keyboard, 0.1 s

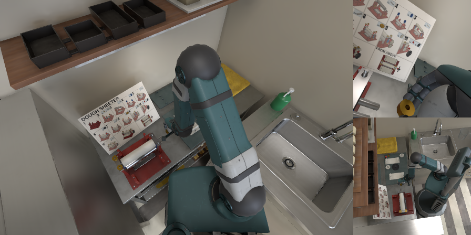R -47 791 402, -12 99 -4, -33 0 94, 20, tips 15 30 124, 24 66 125, 6 64 125. Base. Camera 971, 0 85 53, 100 0 0

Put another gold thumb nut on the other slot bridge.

> a13 r9 s16 q3 x15
